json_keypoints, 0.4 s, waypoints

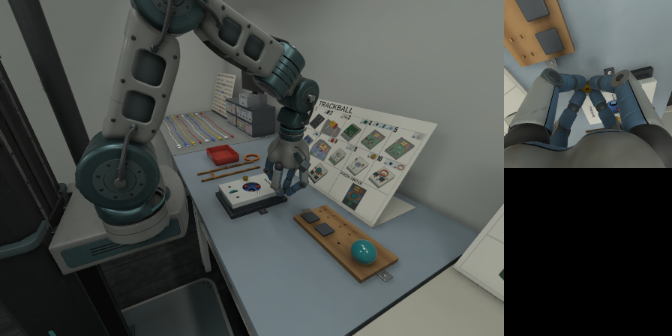R 427 -116 890, 0 14 -99, -51 85 12, 14, tips 0 -17 156, 16 0 157, 0 16 157, -18 0 157. Base. Camera 122 -572 1224, 37 81 -45, 90 -43 -2
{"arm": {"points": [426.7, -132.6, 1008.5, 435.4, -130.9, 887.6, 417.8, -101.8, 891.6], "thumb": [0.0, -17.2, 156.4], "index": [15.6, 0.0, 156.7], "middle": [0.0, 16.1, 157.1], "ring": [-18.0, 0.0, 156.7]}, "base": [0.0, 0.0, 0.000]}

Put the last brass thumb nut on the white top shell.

{"arm": {"points": [396.1, -70.6, 1013.3, 395.3, -60.4, 893.3, 378.5, -50.0, 896.0], "thumb": [0.0, -13.5, 154.9], "index": [10.3, 0.0, 154.1], "middle": [-1.0, 10.0, 154.2], "ring": [-11.3, 0.0, 153.8]}, "base": [0.1, 0.0, 0.000]}
